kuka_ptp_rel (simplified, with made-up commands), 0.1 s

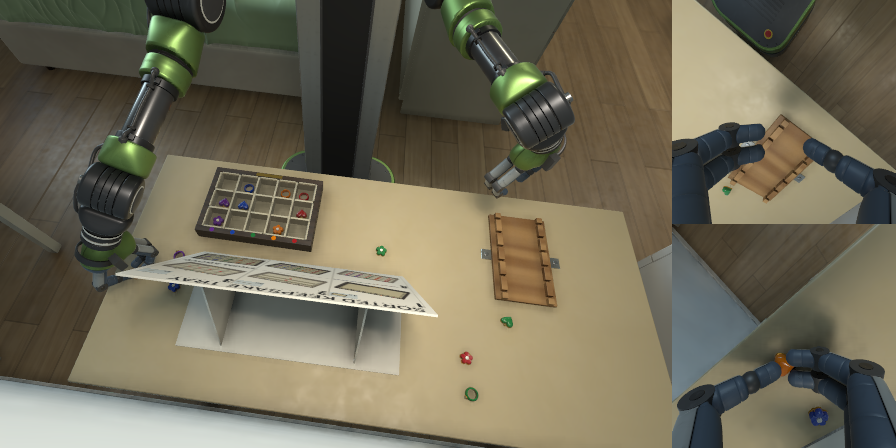R joints 12 14 59 -25 -37 -142, 569 -358 5, 0 0 -100, -81 58 0, 5, tips 0 -11 129, 12 11 131, -12 11 131. L joints 20 -13 107 -40 -101 -82, 322 379 109, 0 0 -100, -54 84 0, 36, tips 0 27 130, 12 -26 131, -12 -26 131. Torso joints 761. Base. Camera 797 56 730, -48 -3 -88, -11 99 3

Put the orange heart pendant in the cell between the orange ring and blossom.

R: PTP_REL {A1 -0.20, A2 -1.32, A3 4.22, A4 1.33, A5 -2.67, A6 -1.76}
R: GRIP(0.0)
